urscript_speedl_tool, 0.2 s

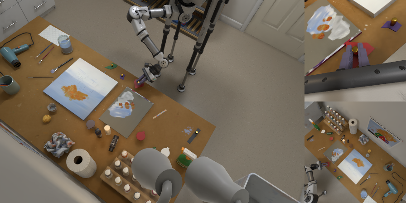R 17 1256 788, -73 59 -35, -43 1 90, 13. Base. Camera 2065, 8 89 45, 100 -9 0

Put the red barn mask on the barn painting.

speedl(in_tool([0.177, 0.077, 0.116, -0.02, 0.00, 0.01]), a=5)
rq_move(254)
set_base([0.000, 0.000, 0.00])
